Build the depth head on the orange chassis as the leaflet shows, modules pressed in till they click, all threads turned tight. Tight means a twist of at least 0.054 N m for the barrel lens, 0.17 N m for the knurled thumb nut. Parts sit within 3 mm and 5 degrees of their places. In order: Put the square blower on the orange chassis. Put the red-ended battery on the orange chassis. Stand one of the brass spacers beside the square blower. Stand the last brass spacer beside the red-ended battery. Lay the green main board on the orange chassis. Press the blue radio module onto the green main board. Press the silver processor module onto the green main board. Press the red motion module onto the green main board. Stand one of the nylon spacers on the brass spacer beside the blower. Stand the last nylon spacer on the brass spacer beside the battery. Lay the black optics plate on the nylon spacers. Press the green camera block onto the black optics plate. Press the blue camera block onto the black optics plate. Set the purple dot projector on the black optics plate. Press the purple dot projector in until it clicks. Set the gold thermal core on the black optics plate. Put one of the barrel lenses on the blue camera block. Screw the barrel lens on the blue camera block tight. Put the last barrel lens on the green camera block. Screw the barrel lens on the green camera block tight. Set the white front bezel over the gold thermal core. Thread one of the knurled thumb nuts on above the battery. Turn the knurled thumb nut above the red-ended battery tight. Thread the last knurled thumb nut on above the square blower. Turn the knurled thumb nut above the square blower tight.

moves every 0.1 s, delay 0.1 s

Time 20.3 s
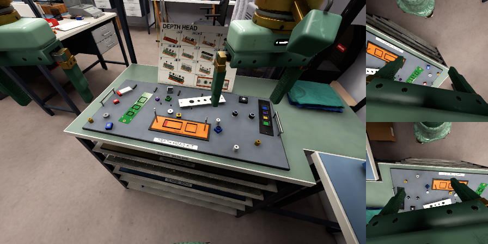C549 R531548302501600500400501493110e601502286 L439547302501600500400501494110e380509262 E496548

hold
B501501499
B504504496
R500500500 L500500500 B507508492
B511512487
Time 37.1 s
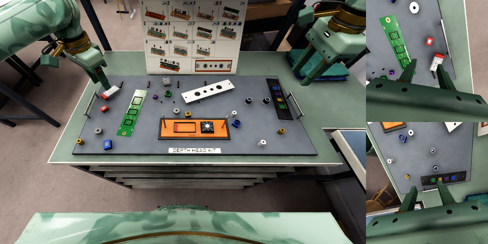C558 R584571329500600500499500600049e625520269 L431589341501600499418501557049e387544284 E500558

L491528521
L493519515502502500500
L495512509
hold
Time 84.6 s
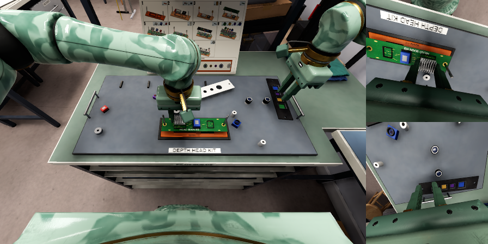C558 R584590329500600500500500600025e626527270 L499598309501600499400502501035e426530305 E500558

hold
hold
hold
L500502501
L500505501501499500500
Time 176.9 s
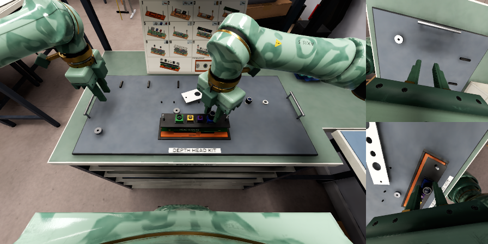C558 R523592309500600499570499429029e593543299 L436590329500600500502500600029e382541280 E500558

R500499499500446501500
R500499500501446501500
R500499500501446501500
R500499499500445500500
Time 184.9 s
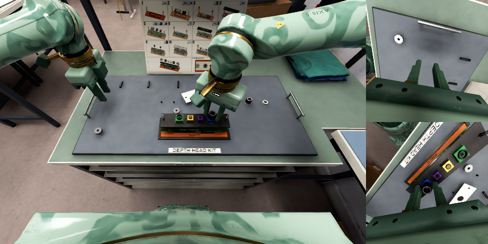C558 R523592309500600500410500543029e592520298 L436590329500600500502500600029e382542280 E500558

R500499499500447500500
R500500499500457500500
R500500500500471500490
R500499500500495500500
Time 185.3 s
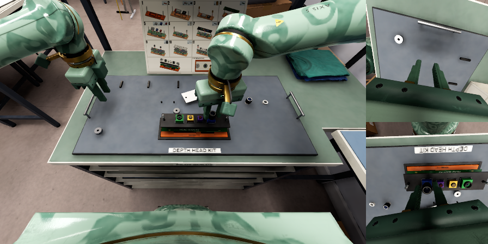C558 R523592309500600500403500475028e591516297 L436590329500600500502500600029e382542280 E500558

R500499500500518500500
R500499500500537500500
R500499500500549500497
R500500499500554500500
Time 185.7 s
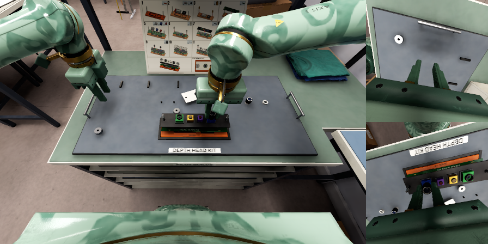C558 R523592309500600499400500508021e591517297 L436590329500600500502500600029e382542280 E500558

R500500499500555500500
R500499500500554500500
R500499500500554499500
R500500499500555499500
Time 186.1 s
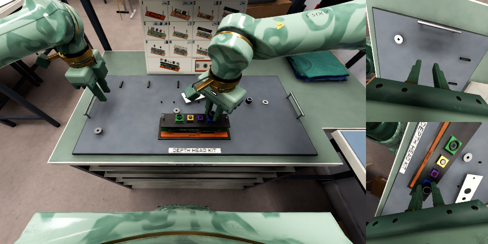C558 R523592309500600499438501578021e593521298 L436590329500600500502500600029e382542280 E500558

R500500499500555500500
R501500499500554500500e502515501
R500500500500555499500
R500499500500555499500
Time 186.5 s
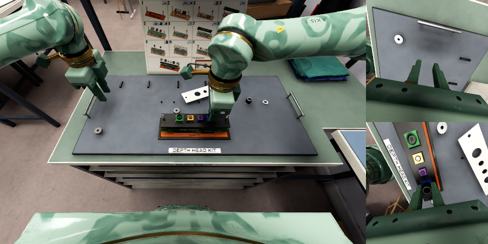C558 R523592309500600499516501599021e594526298 L436590329500600500502500600029e382541280 E500558

R500500499500554500500
R500500499500554500500
R500500499500554499500
R500500499500555499500
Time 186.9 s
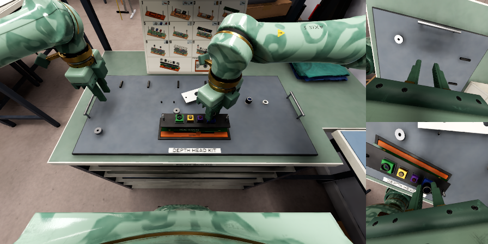C558 R523592309500600499583500556021e594531298 L436590329500600500502500600029e382541280 E500558

R500500499500555500500
R500500500500554500500
R500500500500554499500
R500500500500554499500
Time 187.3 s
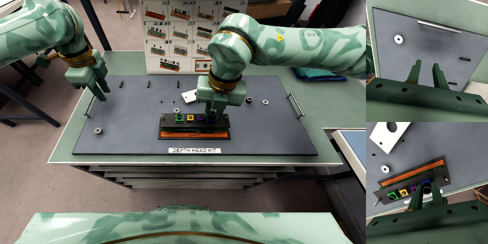C558 R523592309500600500597500477021e594537299 L436590329500600500502500600029e382541280 E500558

R500500499500554500500
R500500499500554500500
R500500499500554499500e497518499
R500500500500554499500
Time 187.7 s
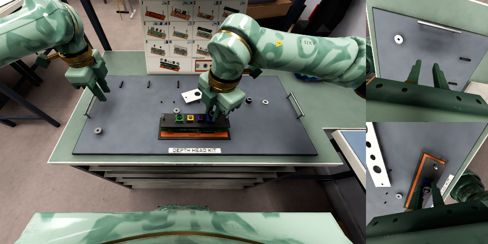C558 R523592309500600500557500418021e594543298 L436590329500600500502500600029e382541280 E500558

R500500500500554500500
R500500499500555500500
R500500499500553500500
R500500499499543500500
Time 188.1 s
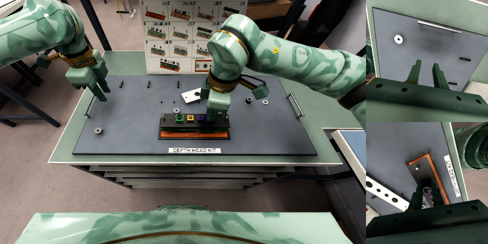C558 R523592309500600500470500405021e593550298 L436590330500600500502500600029e382542280 E500558

R500500499499530500500
R500500499500517500500
hold
hold
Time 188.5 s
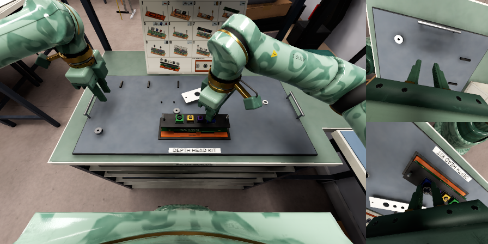C558 R523592309500600500436500423021e592554297 L436590330500600500502500600029e382542281 E500558

hold
R500500500500489500508
R500500500500476500500
R500500499500463500500
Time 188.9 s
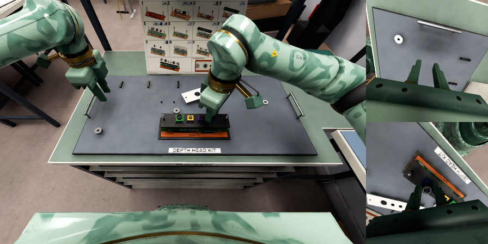C558 R523592309500600500441500419029e592554297 L436590330500600500502500600029e382542281 E500558

R500499499500454501500
R500499499500449501500
R500499500500448500500
R500499500500448500500
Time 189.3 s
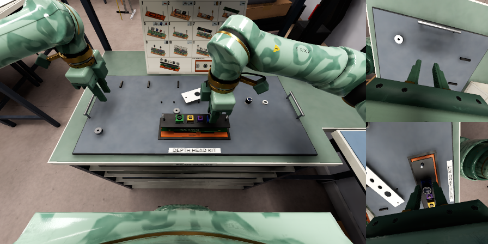C558 R523592309500600500502500400029e593548298 L436590330500600500502500600029e382542281 E500558

R500499500500448501500
R501499500500448501500
R501499499500449501500
R500499499500448501500
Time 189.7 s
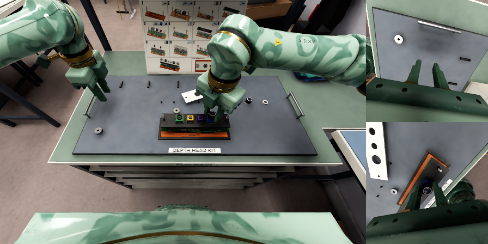C558 R523592310500600499579499438029e594541299 L436590330500600500502500600029e382542281 E500558

R499499499501448501500
R500499500501449500500
R500499500500448500500
R500499500500448501500
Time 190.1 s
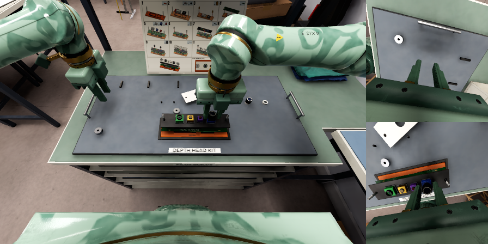C558 R523592309501600500599499511029e594535299 L436590330500600500502500600029e382542281 E500558

R500499499500450501500
R500499499500459500500
R500499499500473500490
R500499500500494500500
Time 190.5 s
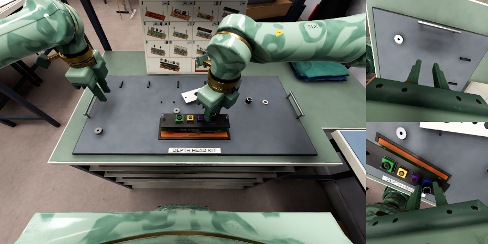C558 R523592309501600499571500571029e594530299 L436590330500600500502500600029e382542281 E500558

R501499500500515500500
R501499500500531500500
R500500499500541500500
R500500499500546500497
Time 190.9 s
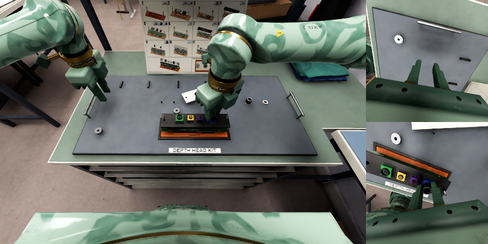C558 R523592309500600499587500549021e594531299 L436590330500600500502500600029e382542280 E500558

R500500499500547499500
R500500499500547499500e500515501
R500500499500546500500
R500500500500546500500
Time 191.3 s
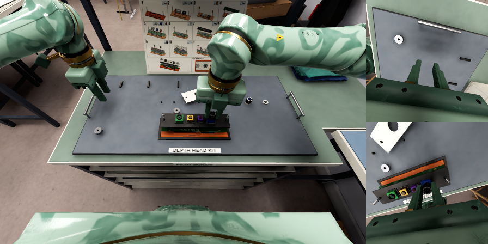C558 R523592309500600500599500489021e594536299 L436590329500600500502500600029e382542281 E500558

R500500500500546499500
R500500499500546499500
R500500499500544500500
R500500500500536500500
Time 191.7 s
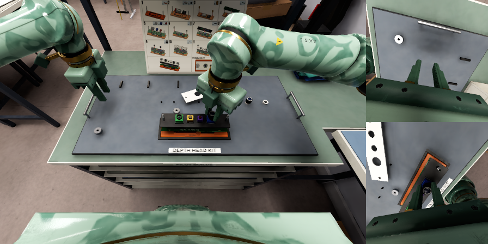C558 R523591309500600500563500422021e594541299 L436590329500600500502500600029e382541280 E500558

R500500500500526500500
R500500500500514500500
hold
R500500500500501500500
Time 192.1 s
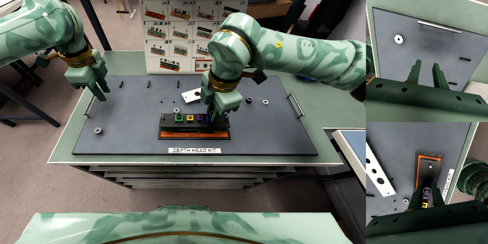C558 R523591309500600500535500406021e594545298 L436590329500600500502500600029e382541280 E500558

hold
R499500499500500500510
hold
hold
hold
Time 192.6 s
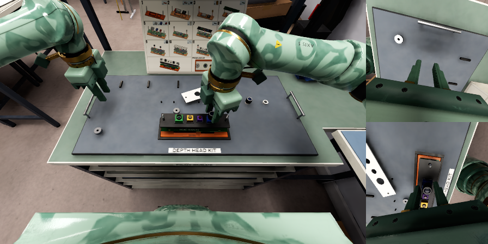C558 R522591309500600500535500406031e593545298 L436590329500600500502500600029e382541280 E500558

hold
R501500500
hold
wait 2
R500486499 L490498500
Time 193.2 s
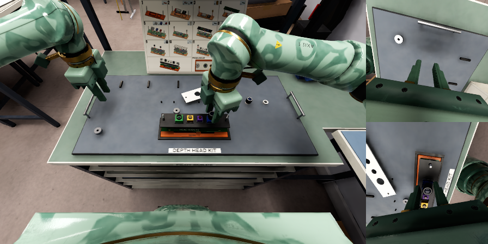C558 R523592309500600500535500406031e594545298 L436590329500600500502500600029e382541280 E500558

R502475501500497500500 L480498500
R510480507500486500500 L473498499
R521491513500474500505 L472499499499500500500
R527501517500466500500 L477499500
